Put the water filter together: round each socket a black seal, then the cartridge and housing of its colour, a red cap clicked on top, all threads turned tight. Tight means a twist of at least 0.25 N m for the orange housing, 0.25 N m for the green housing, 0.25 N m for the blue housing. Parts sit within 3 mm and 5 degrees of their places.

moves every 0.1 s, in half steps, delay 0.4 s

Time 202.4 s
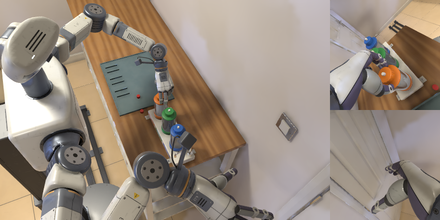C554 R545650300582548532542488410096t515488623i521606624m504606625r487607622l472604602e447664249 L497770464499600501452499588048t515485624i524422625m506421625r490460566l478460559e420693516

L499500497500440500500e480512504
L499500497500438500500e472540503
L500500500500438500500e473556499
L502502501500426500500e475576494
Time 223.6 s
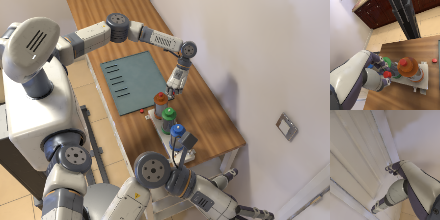C554 R545650300582548532542488410096t515488623i521606624m504606625r487607622l472604602e447663249 L510760455500600500555500583013t514467624i524439625m506439625r490457556l478458551e452695496

hold
hold
hold
Lt502492498
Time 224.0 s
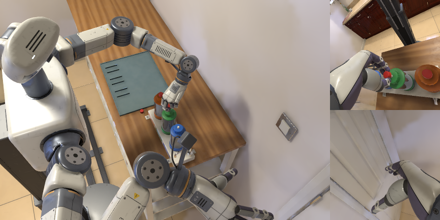C554 R545650300582548532542488410096t515488623i521606624m504606625r487607622l472604602e447663249 L507759441500600501567499574013t513467624i523439625m507439625r490457556l478458551e456696491

hold
L502506501
L502518501
L501526503m499503499
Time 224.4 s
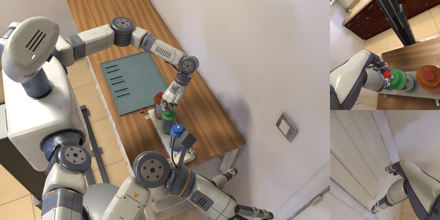C554 R545650300582548532542488410096t515488623i521606624m504606625r487607622l472604602e447663249 L507759441500600500567500574013t514467624i523439625m507439625r490457556l478458551e456696491

L499526502t501491497
L502520501
Li499505499
hold
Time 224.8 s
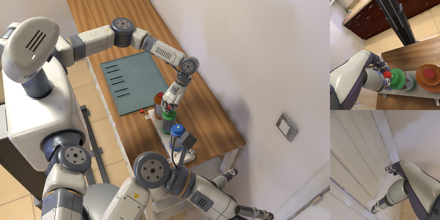C554 R545650300582548532542488410096t515488623i521606624m504606625r487607622l472604602e447663249 L507762441500600500567500574013t514467624i524438625m507439625r490457556l478458551e456697491

L498500499
hold
Lt501493498i500504498
Lt500498500i500501500m500501500
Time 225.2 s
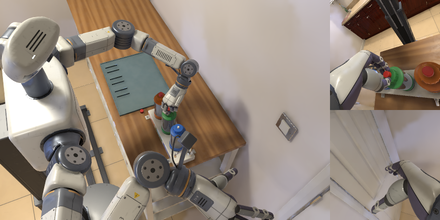C554 R545650300582548532542488410096t515488623i521606624m504606625r487607622l472604602e447663249 L507765441500600500567500574013t514466624i523438625m506439625r490457556l478458551e456699490

Lt500501500i500499500m500499500
Lt500503500i500496500m500497500
Lt500505500i500495500m500494500
Lt501508500i500493500m500493500r500502503l501502502
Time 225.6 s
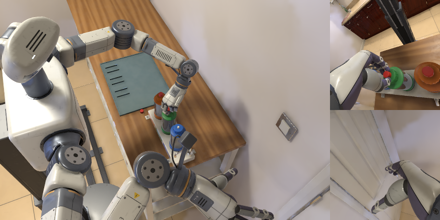C554 R545650300582548532542488410096t515488623i521606624m504606625r487607622l472604602e447663249 L507765441500600500567500574014t514467624i524438625m506439625r490457556l478458551e456699490

Lt501506500r500503504l500501503
Li500498500r500502506l501502505
Ll500501503
hold
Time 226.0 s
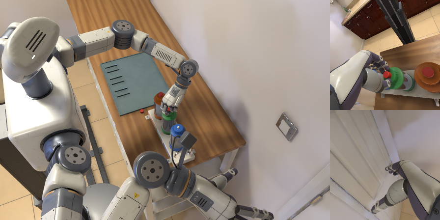C554 R545650300582548532542488410096t515488623i521606624m504606625r487607622l472604602e447663249 L507765441500600500567500574025t514472624i524433625m506433625r490458557l478459552e456699490

Lr500500502l500500502
Lr500500502
Lr500500502
Lr500500502l501500502
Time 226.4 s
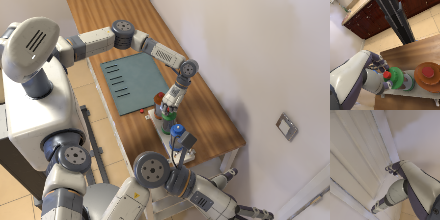C554 R545650300582548532542488410096t515488623i521606624m504606625r487607622l472604602e447663249 L507765441500600500567500574030t515476624i524430625m506431625r490460564l478460558e456699490

L499488502t500502500i500498500m500498500
L497468503
L482456517
L455456540500502500500e458472549
L434462560e439474564
L422466571e424472570
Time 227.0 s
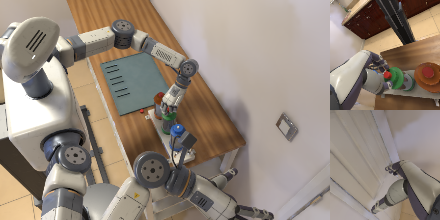C554 R545650300582548532542488410096t515488623i521606624m504606625r487607622l472604602e447663249 L507762441500600500567500574033t515477624i524429625m506429625r490460566l479461559e455698491

L419474574499502502500
L416484576499504502500
L416494576
L416500576500504500500e404490548
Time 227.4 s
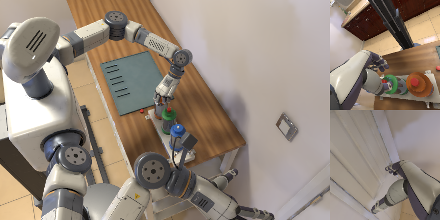C554 R545650300582548532542489410096t515488623i521606624m504606625r487607622l472604602e447663249 L496754451501600500568500574034t515478624i524429625m506429625r490460566l479461559e445692502

L426520566e424496534
L443552551499504502500e445510520
L465586530e477526505
L485606514501504503500
